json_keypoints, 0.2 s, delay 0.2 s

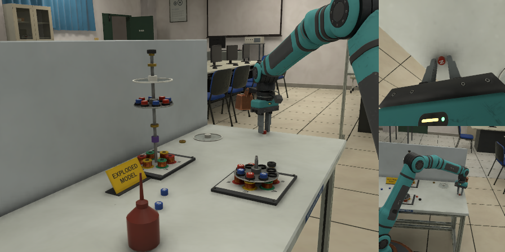R 629 -587 17, 0 1 -100, 37 93 0, 26. Camera 152 695 358, 53 -82 -23, -84 -54 -2
{"arm": {"points": [629.2, -587.9, 137.1, 620.5, -608.5, 17.0, 637.4, -565.9, 17.2]}}

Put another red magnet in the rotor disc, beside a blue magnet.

{"arm": {"points": [628.6, -587.5, 137.3, 622.6, -602.7, 17.3, 635.0, -572.3, 17.3]}}
